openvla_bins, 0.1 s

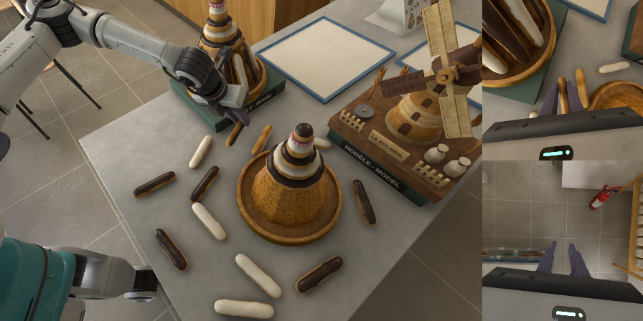R 22 460 55, 19 69 70, -84 48 -26, 32. L 3 -118 722, 37 27 89, 88 22 -43, 21. Base. Camera 608, -5 -53 -84

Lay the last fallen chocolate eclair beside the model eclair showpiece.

128 128 128 128 128 128 63 127 132 133 127 128 127 36 128 128 128
